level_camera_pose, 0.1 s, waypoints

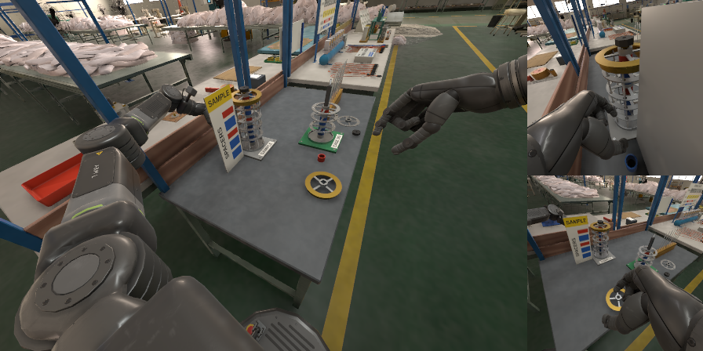R 227 211 289, -51 86 -7, -14 -1 99, 29, tips 15 16 125, 15 77 126, 6 43 74, -10 40 66, -22 39 59. L -206 385 687, 47 87 -13, -39 7 -92, 29, tips 15 -16 124, 15 -77 126, 6 -44 74, -10 -40 66, -21 -39 59. Base. Head 37 40. Camera 558, -5 72 69, 100 7 0
R557553322449586493486499599029t500500500i500500500m500500500r500500500l500500500 L449596422547587487461507408029t500500500i500500500m500500500r500500500l500500500 B500500500 E500500

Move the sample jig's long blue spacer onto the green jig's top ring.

Ri500501500l501500499 L449597421547587487461507408032t500503500i500496500l499500500 E499500
